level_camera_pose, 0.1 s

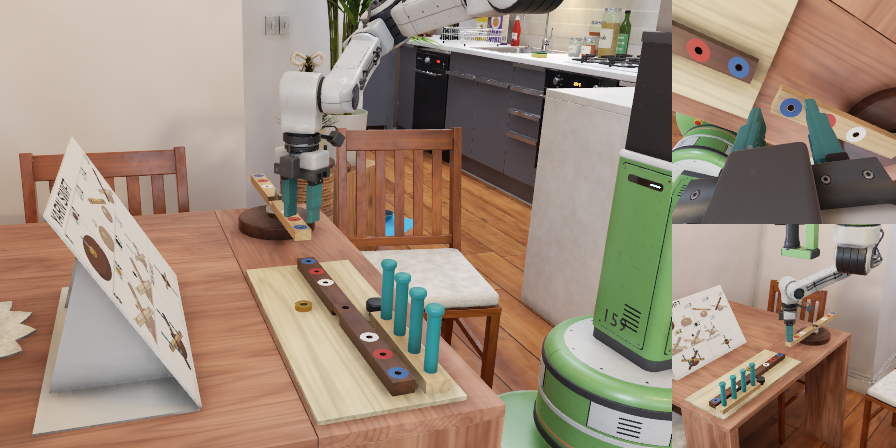R -56 384 1191, 0 100 0, -81 0 59, 45. Base. Camera 485, 1 32 95, 100 -2 0
R486596548500600500419500559045 B500500500

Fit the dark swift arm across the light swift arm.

R489596537500600500430500572045
